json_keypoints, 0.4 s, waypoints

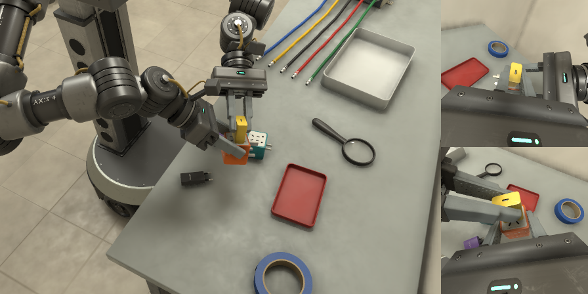R 547 -338 141, 73 29 -62, 54 -80 25, 50. L 548 -326 184, 45 -80 -40, -84 -53 12, 20. Camera 716 -795 740, -25 57 -78, 89 44 3
{"right": {"points": [459.4, -373.3, 215.0, 528.2, -310.3, 131.8, 565.7, -366.3, 149.6]}, "left": {"points": [494.3, -229.5, 232.3, 531.0, -336.1, 186.5, 564.6, -314.9, 181.6]}}

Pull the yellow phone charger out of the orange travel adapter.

{"right": {"points": [459.7, -372.4, 214.9, 531.4, -313.8, 133.0, 563.4, -361.8, 148.3]}, "left": {"points": [492.9, -223.9, 253.4, 537.5, -325.5, 206.7, 554.7, -314.7, 204.1]}}
